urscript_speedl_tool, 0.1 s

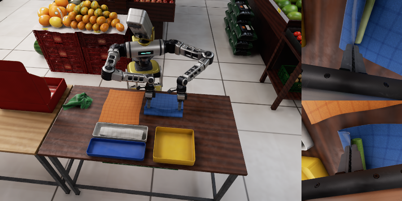R -13 1108 1004, -4 92 -40, 8 40 91, 2. L 211 1108 984, -4 92 -40, 8 40 91, 2. Base. Camera 1159, 0 72 69, 100 0 0

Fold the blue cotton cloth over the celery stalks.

speedl(in_tool([-0.003, 0.032, 0.018, 0.10, -0.02, 0.01]), a=5) # right
rq_move(254) # right
speedl(in_tool([0.004, 0.029, 0.016, 0.07, -0.01, 0.01]), a=5) # left
rq_move(252) # left
set_base([0.000, 0.000, 0.00])
